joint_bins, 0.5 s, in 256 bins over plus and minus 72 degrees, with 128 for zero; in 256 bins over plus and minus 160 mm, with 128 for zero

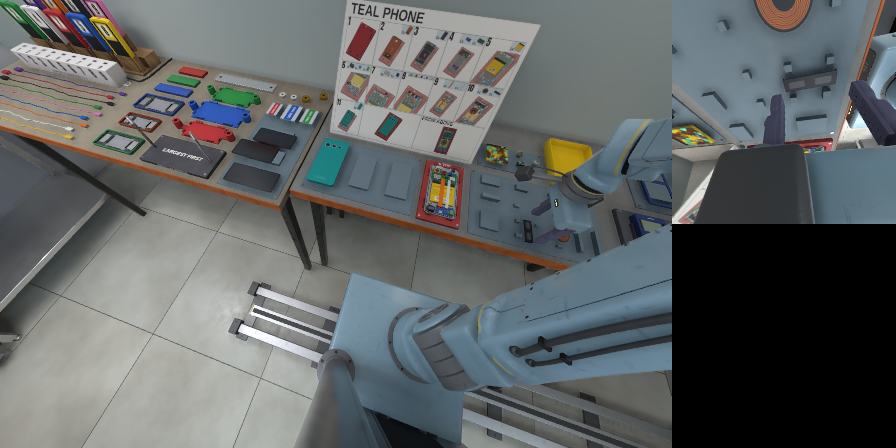R joints 43 10 20 123 -19 55 53, 391 -160 865, 0 0 -100, -100 -2 0, 64. Torso joints 343. Base. Camera 0 204 1310, 44 14 -89, 31 -95 0

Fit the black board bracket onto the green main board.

133 132 134 131 126 121 135 227 128 128 128 128
